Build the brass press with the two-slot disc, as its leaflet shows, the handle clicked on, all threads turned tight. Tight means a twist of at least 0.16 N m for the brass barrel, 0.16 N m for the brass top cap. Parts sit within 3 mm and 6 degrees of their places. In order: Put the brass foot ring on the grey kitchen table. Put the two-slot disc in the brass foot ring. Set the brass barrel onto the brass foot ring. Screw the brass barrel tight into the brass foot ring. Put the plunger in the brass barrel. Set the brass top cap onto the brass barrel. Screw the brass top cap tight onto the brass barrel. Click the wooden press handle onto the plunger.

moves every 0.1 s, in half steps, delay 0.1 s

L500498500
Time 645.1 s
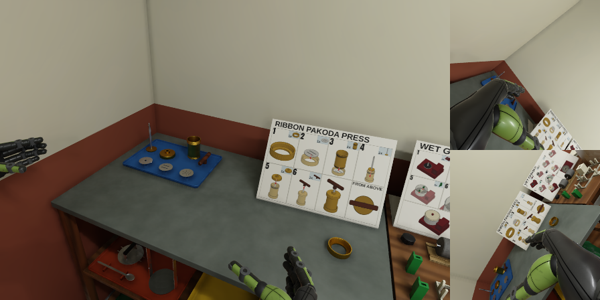C530 R523600329456503590588520542096t515488623i521606624m504606625r487607622l472604602e558657254 L395587384597494524524501403096t515512623i521394624m504394625r487393622l472396602e338665357

R500496500 L500496500
R500488500e500488500 L500488500e500490500
R501478498e498478499 L500476500e500478500
R503466499e498468499 L500466500e503468499
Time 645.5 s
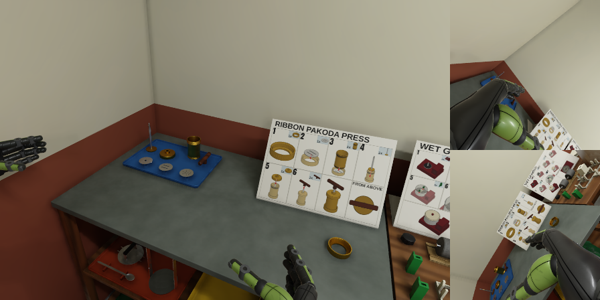C530 R523598329456503590588520542096t515488623i521606624m504606625r487607622l472604602e558654254 L395584384597494523524501403096t515512623i521394624m504394625r487393622l472396602e338662357

R502458501e500460500 L501458498e500460500
R500450500e502450501 L503450499e497450501
R500446500e503446502 L502446501e495446501
R500448500e503450502 L500450500e496450500
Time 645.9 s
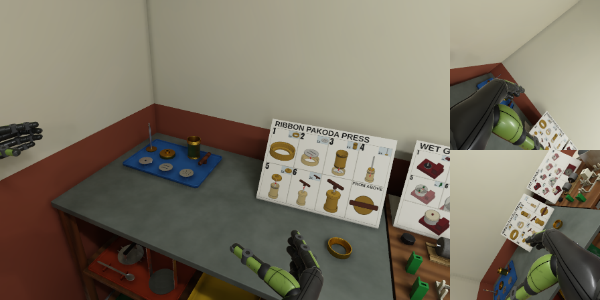C530 R523587329456503590588520542096t515488623i521606624m504606625r487607622l472604602e558644254 L395574384597494524524501403096t515512623i521394624m504394625r487393622l472396602e337651357

R500456500e502456501 L500456500e498456499
R500462500e500462500 L500460500e502462501
R501464498e498466499 L500462500e503466499
R501458498e500460500 L501458498e500460500
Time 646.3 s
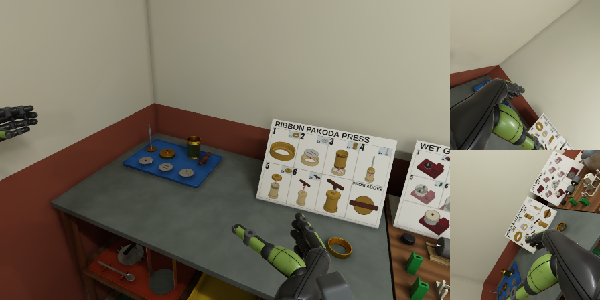C530 R523578329456503590588520542096t515488623i521606624m504606625r487607622l472604602e558635254 L395565384597494523524501403096t515512623i521394624m504394625r487393622l472396602e337642357

R500458500e500458500 L501458498e500460500
R500458500e500458500 L500458500e500460500
R498456499e500458500 L500458500e500460500
R501456498e500458500 L499458497e500458500
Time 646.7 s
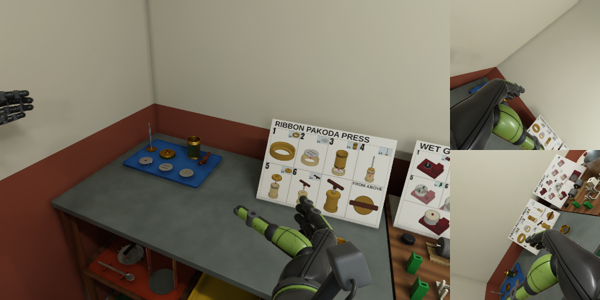C530 R523569329456503590588520542096t515488623i521606624m504606625r487607622l472604602e558625254 L395555384597494524524501403096t515512623i521394624m504394625r487393622l472396602e337633357

R501458498e500462500 L499458497e500460500
R501462498e500464500 L501458498e502462501
R498462499e498464499 L500462500e502464501
R498460499e500460500 L500460500e500462500
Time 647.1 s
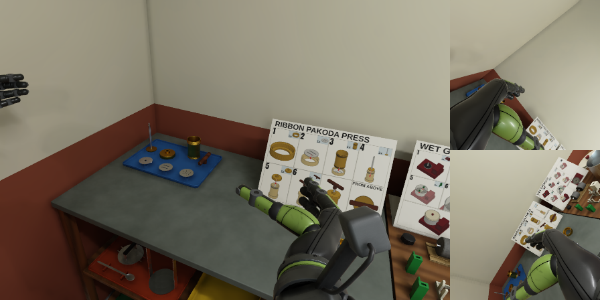C530 R523560329456503590588520542096t515488623i521606624m504606625r487607622l472604602e558617254 L395547384597494524524501403096t515512623i521394624m504394625r487393622l472396602e337624357

R501460498e500462500 L499460497e500462500
R501462498e500464500 L499462497e500464500
R499464497e498466499 L501464498e503468499
R499470497e495474497 L501470498e508474498
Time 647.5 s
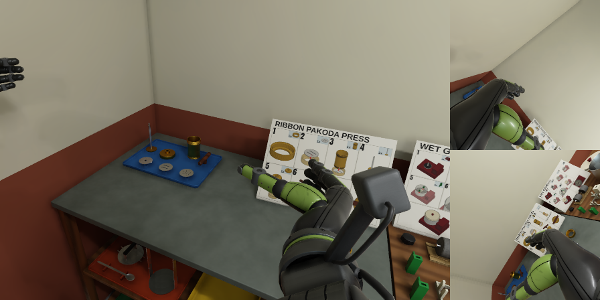C530 R523552329456503590588520542096t515488623i521606624m504606625r487607622l472604602e558608254 L395538384597494523524501403096t515512623i521394624m504394625r487393622l472396602e337616357

R501482498e497484498 L499482497e508486498
hold
R498498499
L499494497
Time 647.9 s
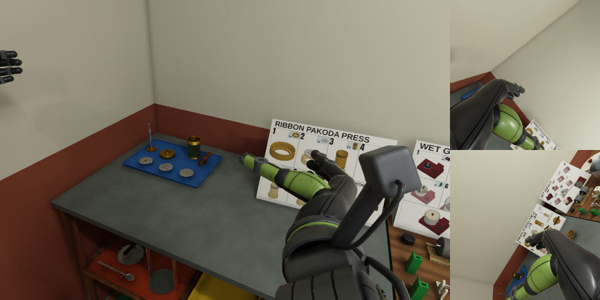C530 R523550330456503590588520542096t515488623i521606624m504606625r487607622l472604602e557607254 L395537384597494524524500403096t515512623i521394624m504394625r487393622l472396602e338614357

hold
hold
B501500498
B507502488
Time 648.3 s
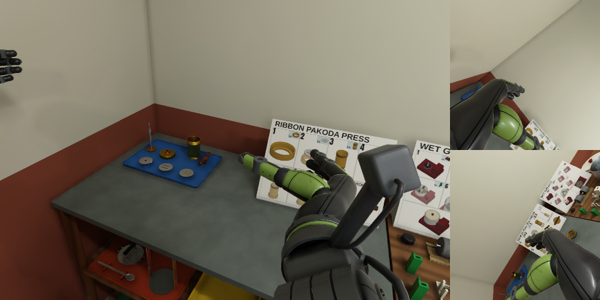C530 R523550329456503590588520542096t515488623i521606624m504606625r487607622l472604602e558606254 L395536385597494523523501403096t515512623i521394624m504394625r487393622l472396602e338614357

B517504471
B527505454
B533506445
B533506445
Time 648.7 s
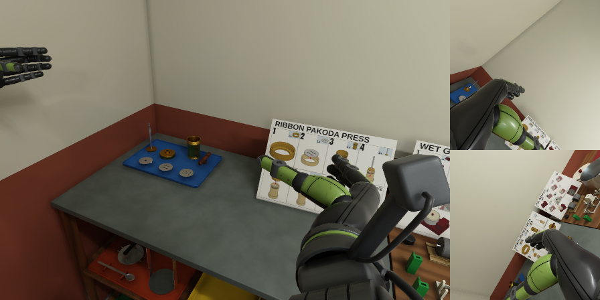C530 R533550327468503595593520531096t515488623i521606624m504606625r487607622l472604602e558607248 L413536398599494511511501401096t515512623i521394624m504394625r487393622l472396602e353614378

B528505454
B519504469
B508502486
B508503493
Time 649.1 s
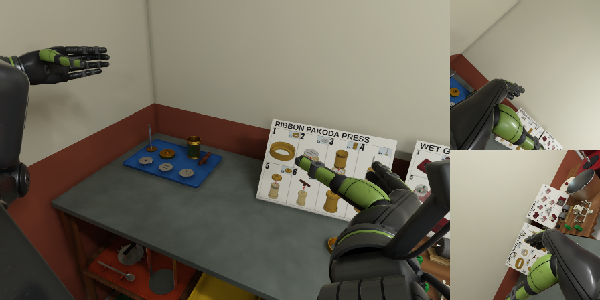C530 R542550326478503597595521521096t515488623i521606624m504606625r487607622l472604602e558606244 L430537408600494501501500400096t515512623i521394624m504394625r487393622l472396602e367614393

B520509488
B534515479
B543518472
B548520469
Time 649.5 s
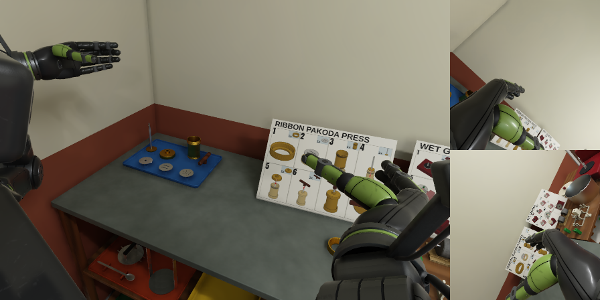C530 R548550331483503599597520516096t515488623i521606624m504606625r487607622l472604602e560607250 L440536420600494496496501400096t515512623i521394624m504394625r487393622l472396602e378614410

B548520470
B541517474
B530512480
B517507488
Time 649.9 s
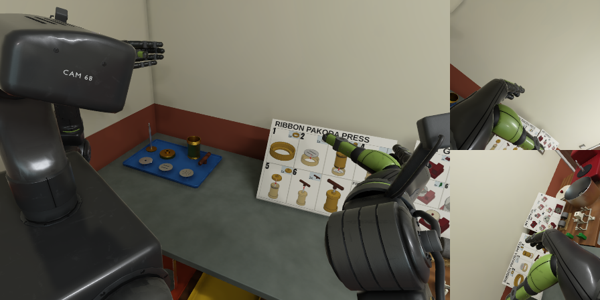C530 R558550343491504600598521508096t515488623i521606624m504606625r487607622l472604602e562606259 L458537440599494487487500401096t515512623i521394624m504394625r487393622l472396602e394614433

hold
hold
hold
hold
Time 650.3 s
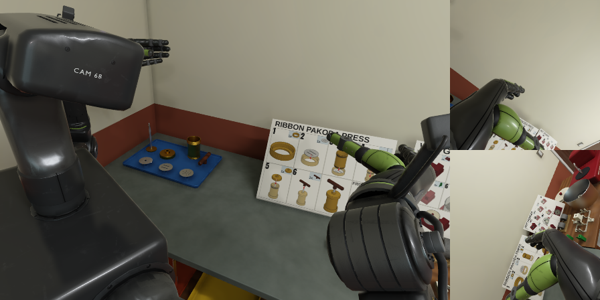C530 R557549341492503600598520507096t515488623i521606624m504606625r487607622l472604602e563606259 L458536439599494487487501401096t515512623i521394624m504394625r487393622l472396602e395614435

hold
hold
hold
hold
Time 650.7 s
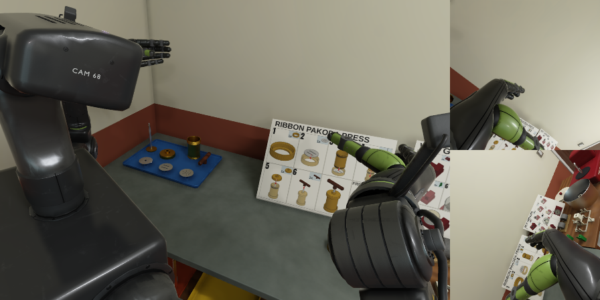C530 R558550343492503600598520507096t515488623i521606624m504606625r487607622l472604602e563606259 L459536440599494487487500401096t515512623i521394624m504394625r487393622l472396602e395614435

hold
Rm500499500
Ri498500500m500488501r500494501l500499500
Ri496500500m500457488r500467498l502482507
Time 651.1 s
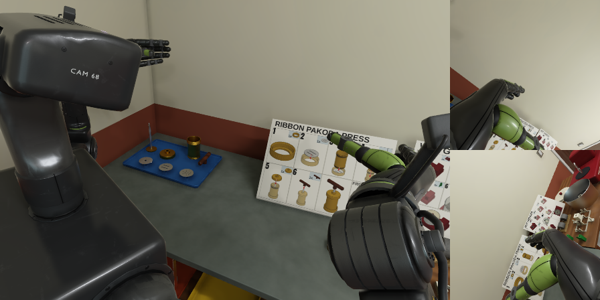C530 R558550342492503600598520507096t515488623i521606624m504604626r487606622l472604602e563606259 L459536440599494487487501401096t515512623i521394624m504394625r487393622l472396602e395614435

Ri495500500m502442464r502438474l505451500
Rm502455454r502444453l507437475
Ri498500500m502479464r503467451l505454453
Rr502492471l503482460
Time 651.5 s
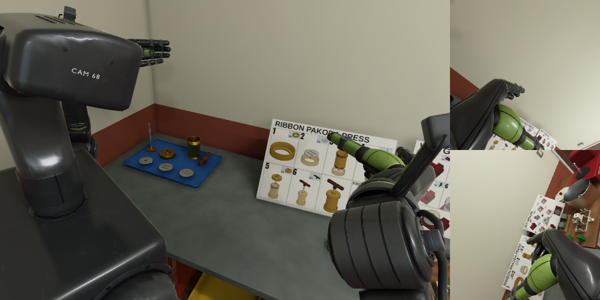C530 R558550342492503600598520507072t515488623i516604624m506546582r490541580l478539582e563606259 L459536440599494487487501401096t515512623i521394624m504394625r487393622l472396602e395614435

Rm500498493r500499490l500499479
Rm500499496l501500496
R504510505498498499500t500505501i499496501r500501496l501501497
R516534517492496498500
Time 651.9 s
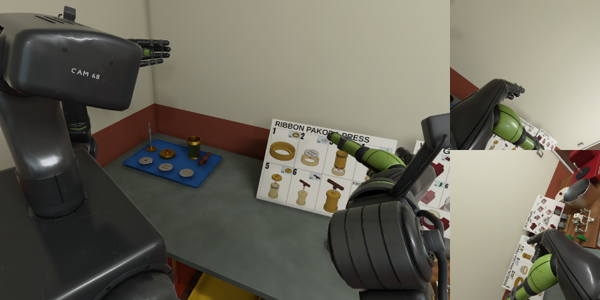C530 R559551343491504600598520508070t515489623i515605624m506543575r490540569l479538562e562607259 L459536440599494487487501401096t515512623i521394624m504394625r487393622l472396602e395614435

R529556529483492497500t500506501i500496501l500501498
R538572537480490495500t500504501i500495501m500500499
R541580541478490494500t500509502i500491502m500500498r500500498l500500498
R540584543478490494500t500501500i500498500m501500500r500500499l500500499
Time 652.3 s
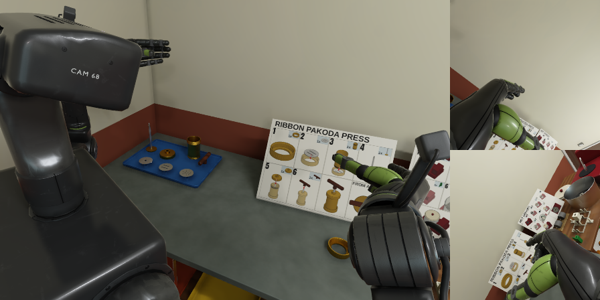C530 R566567351485518597598518512059t515496625i515597626m506543574r490540566l479539560e559616259 L459536440599494487487501401096t515512623i521394624m504394625r487393622l472396602e395614435

R540584543479490492500
R541586544479490492500m500500501r500500501l500500501
R540584543479490492500
R540582543477490491500
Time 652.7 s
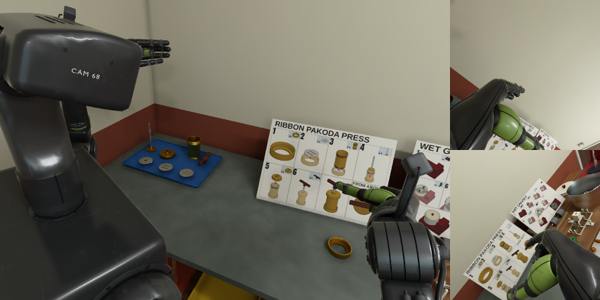C530 R575587361478535591597515518060t515495624i515598625m506543574r490540566l479539559e556622259 L459536440599494487487501401096t515512623i521394624m504394625r487393622l472396602e395614435

R540584543478490489500
R538584542480490490500
R538584542480490490500
R539582544481490489500
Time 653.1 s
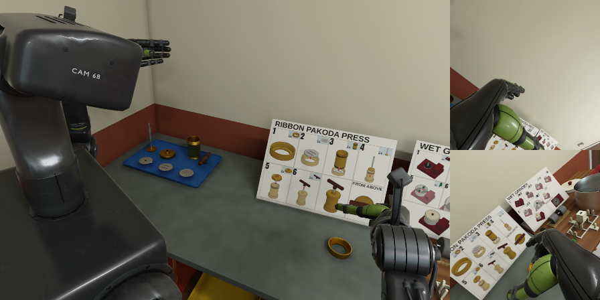C530 R583607370474551582597510524061t515495624i515598625m506543574r490540566l478539560e556625264 L459536440599494487487501401096t515512623i521394624m504394625r487393622l472396602e395614435

R539584544482490487500
R537586543482490487500
R534586544484492488500
R534584544484492488500
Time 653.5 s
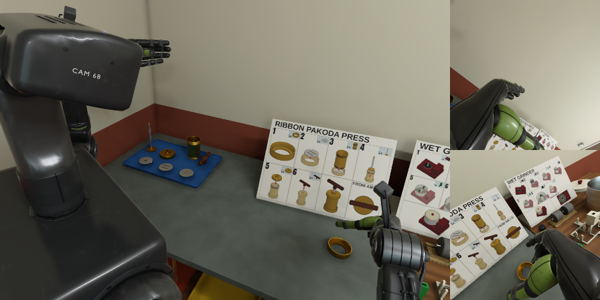C530 R592627380473564572595505531061t515495624i515598625m506543574r490540566l478539560e555628272 L459536440599494487487501401096t515512623i521394624m504394625r487393622l472396602e395614435

R532584543484492488500
R528582543487494487500
R519576537490496489500
R509560527494496494500
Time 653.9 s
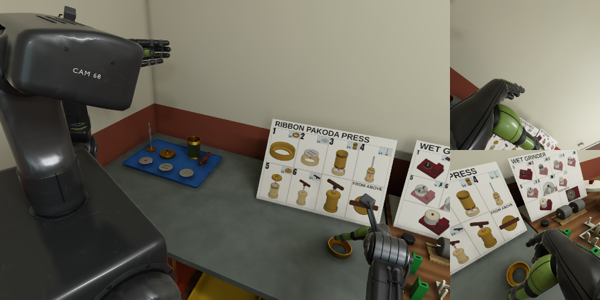C530 R598647389475573563593501536061t515495624i515598625m506543574r490540566l478539560e554631282 L459536440599494487487500401096t515512623i521394624m504394625r487393622l472396602e395614435

R502538515
R499516506
hold
hold
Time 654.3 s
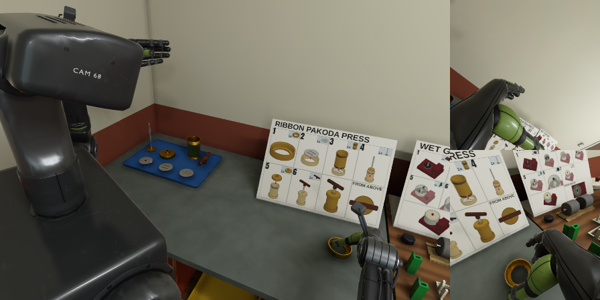C530 R598652391475574562593500537061t515495624i515598625m506543574r490540566l478539560e553632285 L459536440599494487487501401096t515512623i521394624m504394625r487393622l472396602e395614435

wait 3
R500494496
L499498497
hold
hold
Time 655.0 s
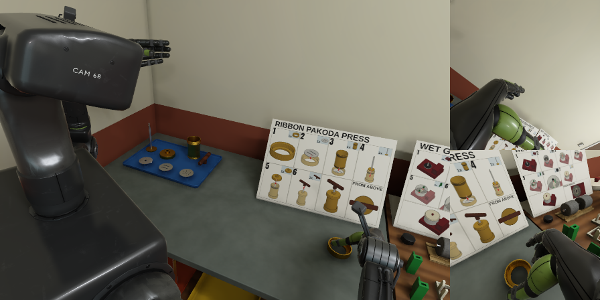C530 R598652391475574562593500537061t515495624i515598625m506543574r490540566l478539560e553632284 L459536440599494487487501401096t515512623i521394624m504394625r487393622l472396602e395614435

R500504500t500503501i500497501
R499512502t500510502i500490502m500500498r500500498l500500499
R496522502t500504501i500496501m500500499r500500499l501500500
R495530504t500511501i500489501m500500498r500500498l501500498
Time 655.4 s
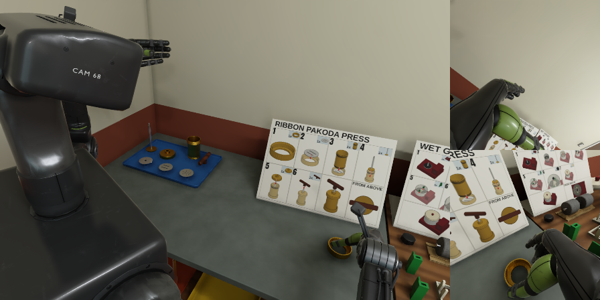C530 R598654392475574562593500537051t515501626i515591627m506543573r490540565l479539559e553633285 L459536440599494487487501401096t515512623i521394624m504394625r487393622l472396602e395614435

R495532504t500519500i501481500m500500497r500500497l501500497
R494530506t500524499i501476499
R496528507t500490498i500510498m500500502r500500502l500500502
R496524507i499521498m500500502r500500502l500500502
